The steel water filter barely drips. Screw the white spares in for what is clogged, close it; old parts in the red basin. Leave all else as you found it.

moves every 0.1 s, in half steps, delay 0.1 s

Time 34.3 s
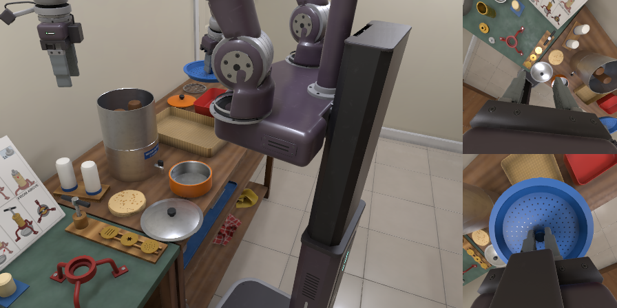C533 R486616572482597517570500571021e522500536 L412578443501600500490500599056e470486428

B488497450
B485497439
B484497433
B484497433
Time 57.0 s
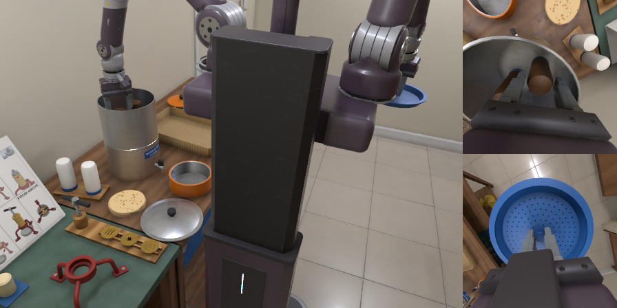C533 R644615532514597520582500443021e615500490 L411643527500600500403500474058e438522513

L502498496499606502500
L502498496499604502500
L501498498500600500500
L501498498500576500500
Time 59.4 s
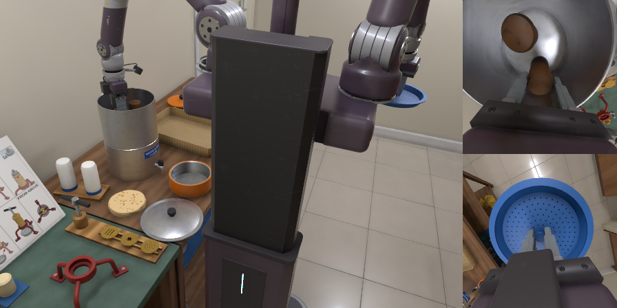C533 R644616532514597520582500443021e615500490 L411642526501600499571499430049e438522513

L501498498504386502500
L501498498504386502500
L501496498503386503500
L501496498503386503500
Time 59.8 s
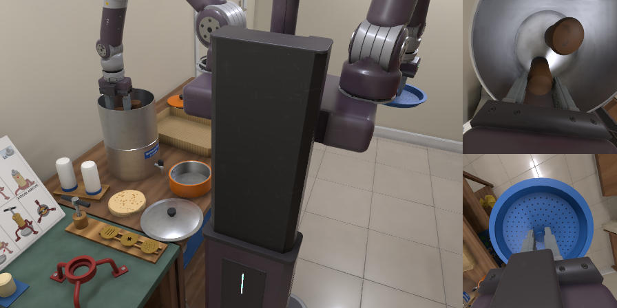C533 R644616532514597520582500443021e615500490 L411642526501600499600499506049e438522513

L501496498501392503500
L501494498501416503500
L501494498501446503500
L501494498499472502500
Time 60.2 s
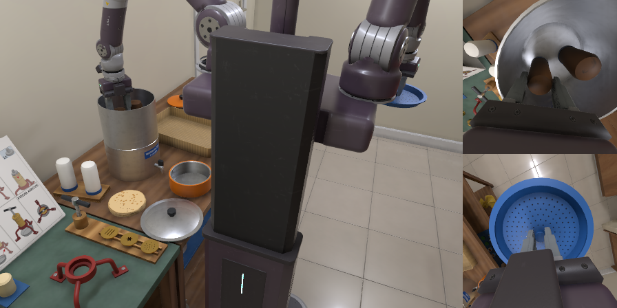C533 R644615532514597520582500443021e615500490 L411642526501600500578499563049e438521512

hold
hold
hold
L501498498500500500500
hold
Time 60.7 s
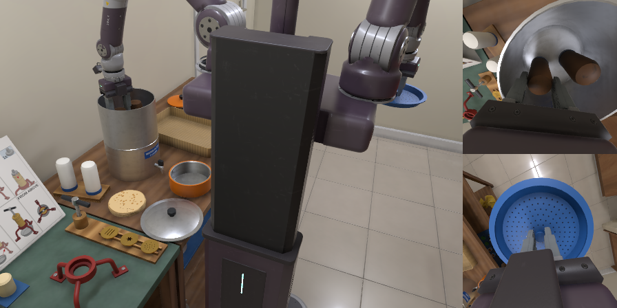C533 R644615532514597520582500443021e615500490 L411642526501600500575499566049e438521512

hold
hold
L501496498499524502510
L501494498499552502509
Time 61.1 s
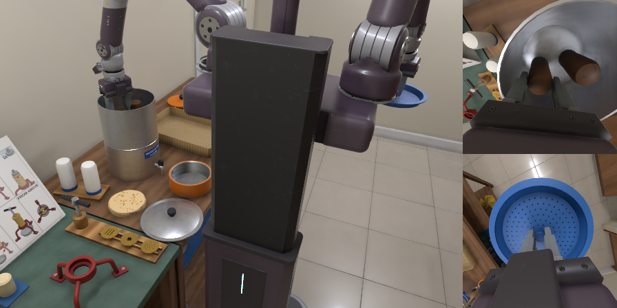C533 R644615532514597520582500443021e615500490 L411642526501600500576499565050e438521512

L502496496499578502500
L503498497500594500500
L501498498500602500500
L501498498500604500500
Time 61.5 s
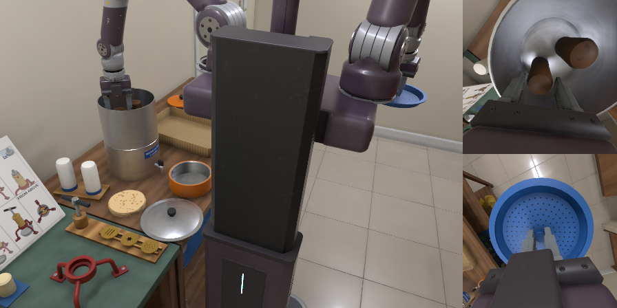C533 R644616532514597520582500443021e615500490 L411642527500600500599500511058e438521513

L502500496499606502500
L502500496499606502500
L503498499500606500500
L503498499500606500500
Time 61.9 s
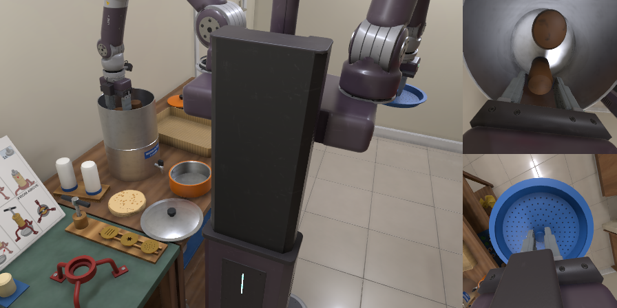C533 R644615532514597520582500443021e615500490 L411642526500600500584500446058e438521513

L502498496500606500500
L502498496500606500500
L501498498499606502500
L501498498499604502500
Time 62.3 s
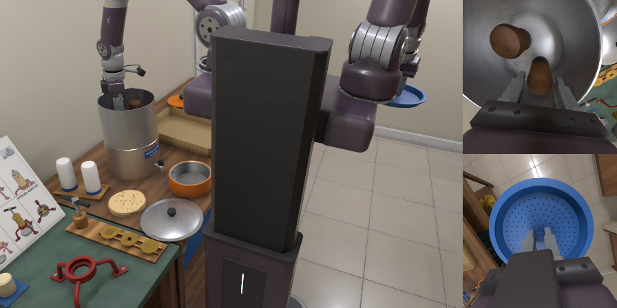C533 R644615532514597520582500443021e615500490 L411642527500600501513500401058e438521512

L502500496497604501500
L502500496498604499500
L501498498500606500500
L501498498500606500500
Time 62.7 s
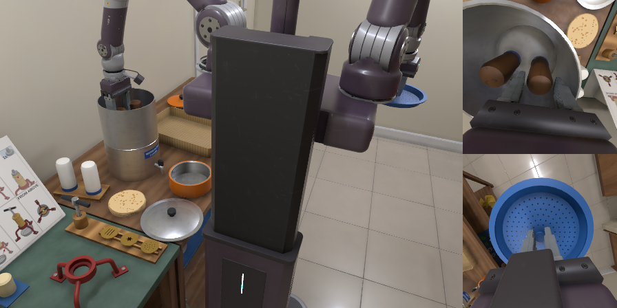C533 R644616532514597520582500443021e615500490 L411642526500600500448500415058e438522512

L501498498499606502500
L501498498499606502500
L501498498499606502500
L501498498499606502500
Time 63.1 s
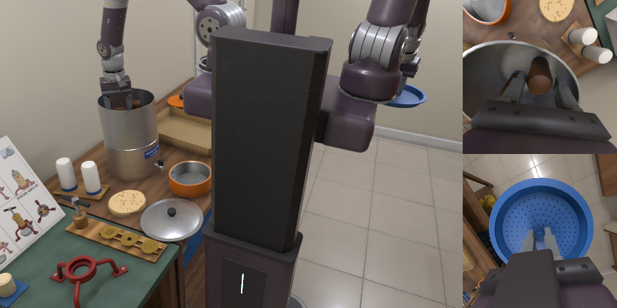C533 R644615532514597520582500443021e615500490 L411642527500600500403500476058e438522512

L501498498500604500500
L502498496500600500500
L502498496499576502500
L501498498499548502485
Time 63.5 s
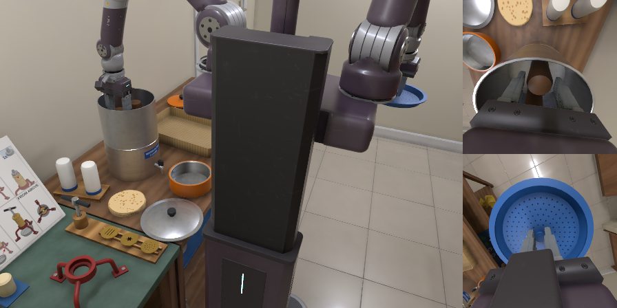C533 R644615532514597520582500443021e615500490 L411642526500600500417500556058e438522512

L503498499500524500500
L501498498500504500500
L501498498500472500500
L501498498500438500500
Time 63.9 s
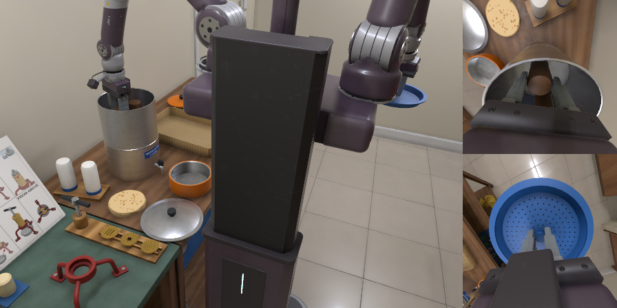C533 R644615532514597520582500443021e615500490 L411642526500600500425500566049e438522512

L501498498501410498500
L501498498503396499490
L501498498503388499500
L501498498503386499500
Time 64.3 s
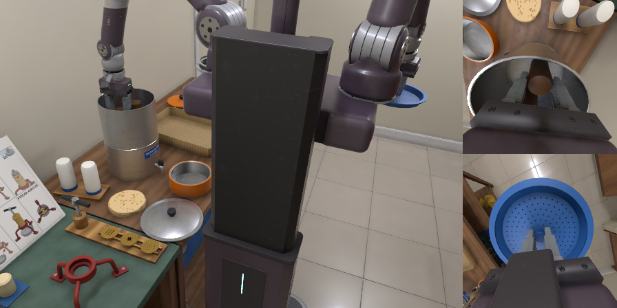C533 R644616532514597520582500443021e615500490 L411642526500600500400500505049e438522513

L501498498503388499500
L501498498503386499500
L501498498503386499500
L501498498503388499500
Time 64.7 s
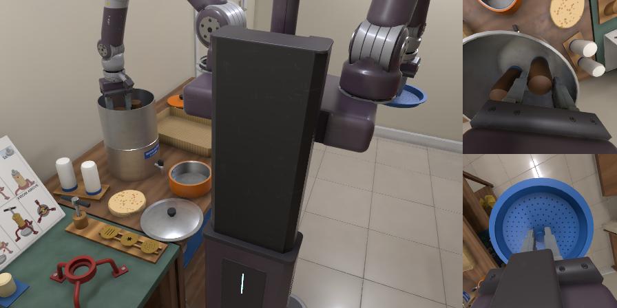C533 R644616532514597520582500443021e615500490 L411642526500600499429499429049e438522513

L501498498503386499500
L501498498504386500500
L501498498504386500500
L501498498504386502500
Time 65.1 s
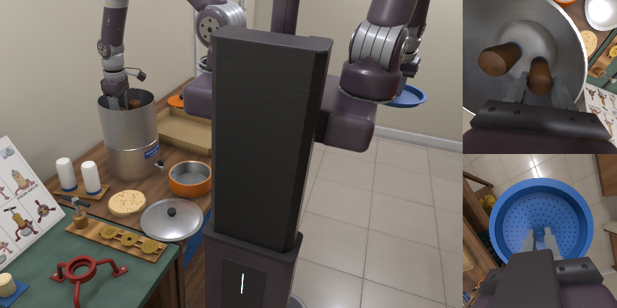C533 R644616532514597520582500443021e615500490 L411642526500600499504499400049e438522513

L501498498504386502500
L501498498504386502500
L501498498504386502500
L501498498504388502500
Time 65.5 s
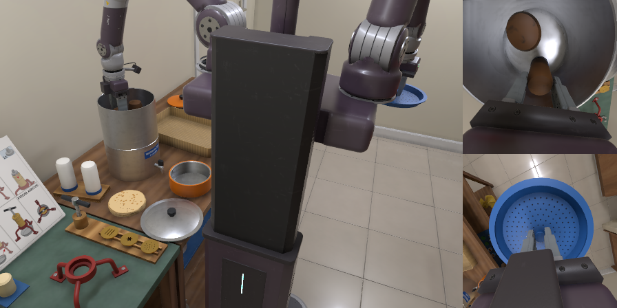C533 R644616532514597520582500443021e615500490 L411642526501600499577498437049e438522513

L501496498503388503500
L501496498503386503500
L501496498503386503500
L501496498503392503500
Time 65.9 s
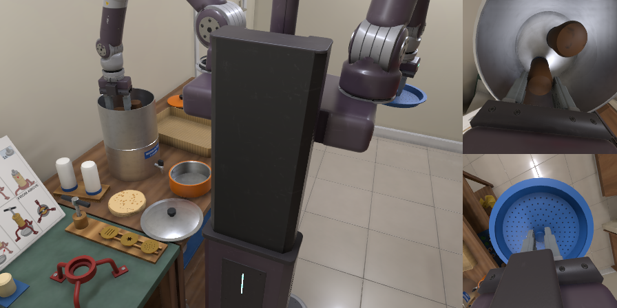C533 R644615532514597520582500443021e615500490 L411642526502600499599498515049e438522512

L501494498501416503500
L501494498501444503500
L501494498499472502500
L501494498499490502500
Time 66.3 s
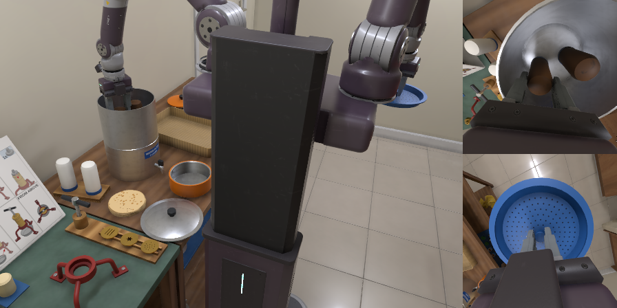C533 R644616532514597520582500443021e615500490 L411642526500600500577500564049e438521512

L501492498
L502492496500498500500
hold
hold
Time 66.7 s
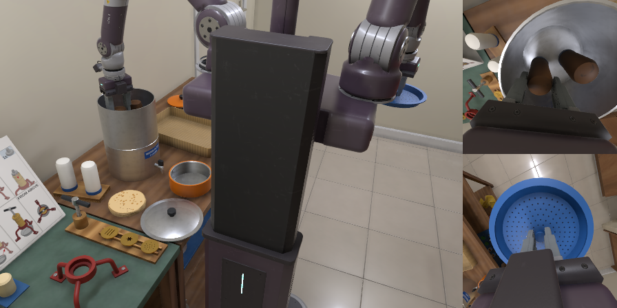C533 R644615532514597520582500443021e615500490 L411641526500600500575500566049e439520512

hold
L501476498
L503454499
L503428497500498500500
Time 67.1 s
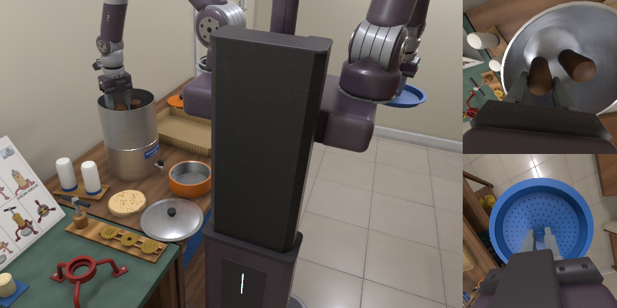C533 R644615532514597520582500443021e615500490 L411637527500600500575500566049e440517512

L503412497500496500500
L502398496
L501396498
L501400498
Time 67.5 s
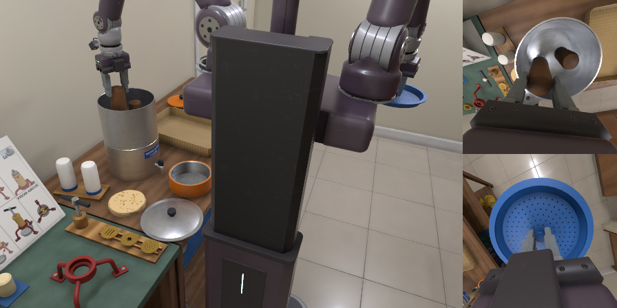C533 R644616532514597520582500443021e615500490 L411617527499600500574501568049e448503507

L501406498
L502424496
L502448496
L499472497
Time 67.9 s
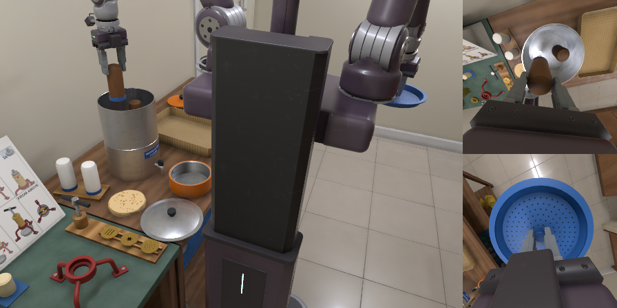C533 R644616532514597520582500443021e615500490 L411602526500600500574500568049e454495504

hold
hold
hold
hold
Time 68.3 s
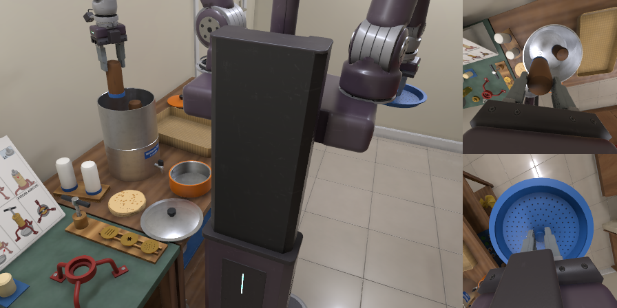C533 R644615532514597520582500443021e615500490 L411601527500600500574500568049e455494504

hold
B503500500
B514500500
B528501501
B541502502
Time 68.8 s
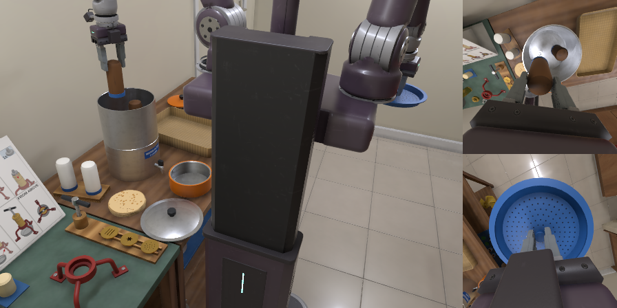C533 R645615534514597521582500443021e617500495 L412600528500600500574500568049e457494509

B551502502
L506498511 B556501501
B555501501
B550502501
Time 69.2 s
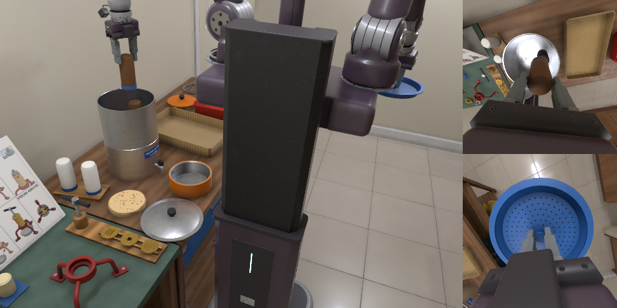C533 R653616557514597520582500443021e625500517 L420601550500600499573501568049e465494529

B541502502
B528501501
B513500500
hold
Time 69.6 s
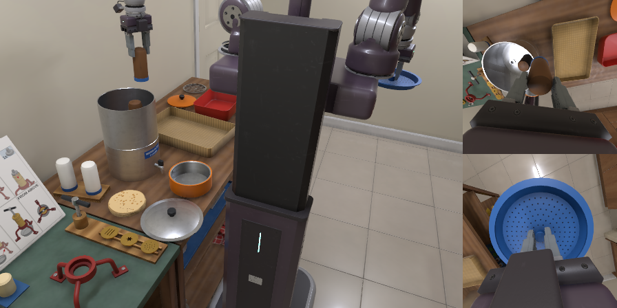C533 R657616572514597520583500444021e629499529 L425601564500600499573501568049e469494541

hold
hold
hold
L505498509500500500500
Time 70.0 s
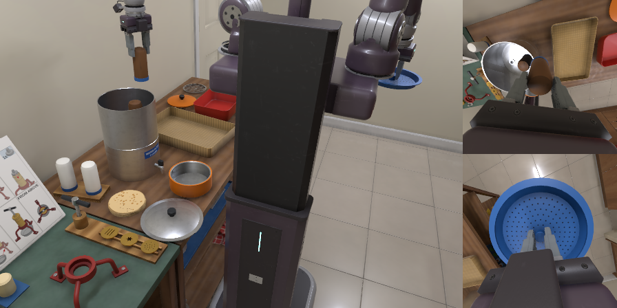C533 R657615570514597521583500444021e629500529 L424600562500600500573500568049e469494541

hold
hold
L501496494
hold
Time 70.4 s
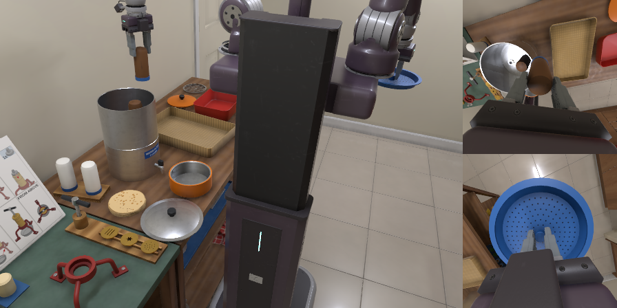C533 R657616571514597520583500444021e629500529 L425600564500600500573500568049e469494541

hold
L520496519
L538496543
L558496562
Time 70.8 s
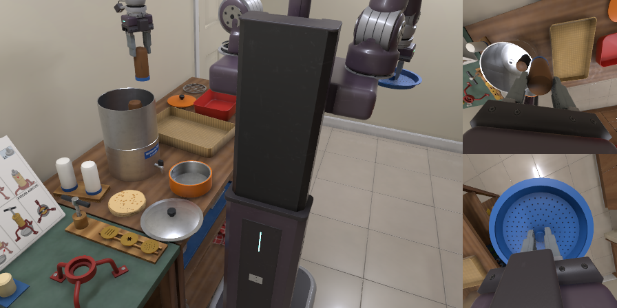C533 R657615571514597521583500444021e629500529 L426600565500600500573500568049e469493542

L569498573
L558496562
L532496531
hold
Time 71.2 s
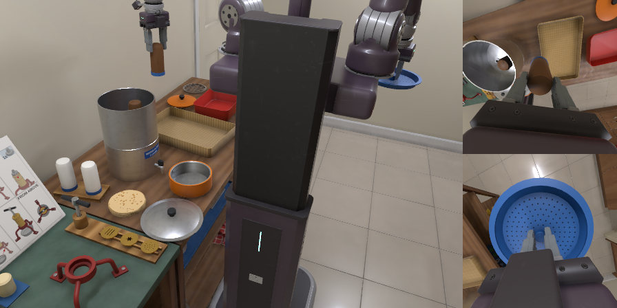C533 R658616571514597520583500444021e629500529 L438600580499600499573501568049e476492549

hold
hold
hold
hold
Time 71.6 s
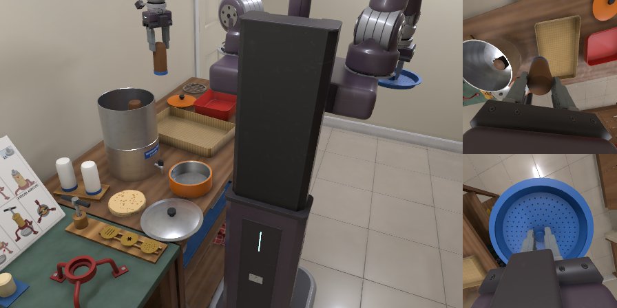C533 R657615571514597520583500444021e629500529 L439600580500600500573500568049e476492549

Re498500499 L511498509501510498500e499494508
L520500519501518498500
L529502530502526501500
L536504537502532501500
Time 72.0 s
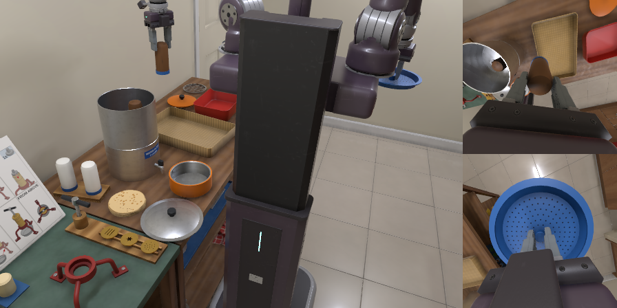C533 R657616571514597520583500444021e629500529 L441601583501600500579500561049e477492552

L542504540500536500500
L541506541500536500500
L539508541502536501500
L539508541503536499500
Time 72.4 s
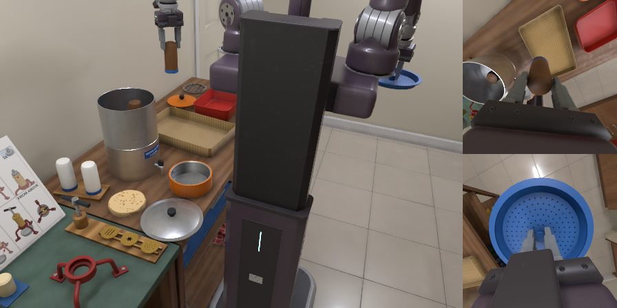C533 R657616571514597520583500444021e629500529 L449603593500600500592500539049e480494557

L539510541501536498500
L539512541500536500500
L541514541502536501500
L542516544502534501500
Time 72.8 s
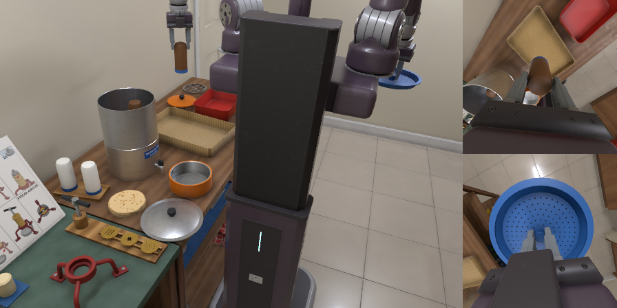C533 R657615571514597520583500444021e629500529 L457605601500600500599500516049e483496562

L546522550506534502500
L551528559511534505500
L557534566515532506500
L560540569517530507500
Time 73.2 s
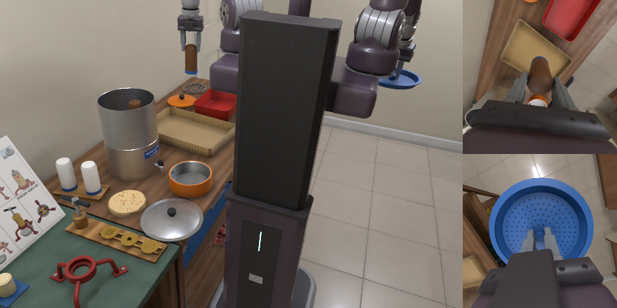C533 R657616571514597520583500444021e629500529 L468612614498600505599503487049e489502571

L559544571518528508500
L560550569519528506500
L558552568519526506500
L556556567519526506500
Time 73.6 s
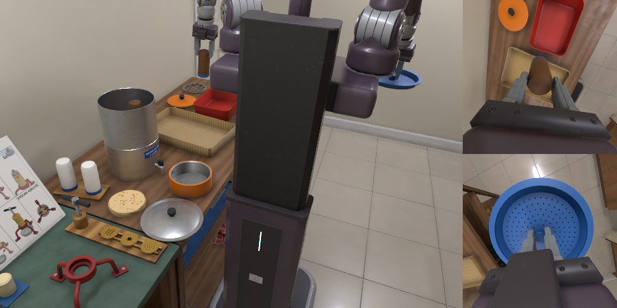C533 R657616571514597520583500444021e629500529 L480623630495598518594511468049e495511580

L557556566519524506500
L557558566519524506500
L557556566517522505500
L557556566520522504500
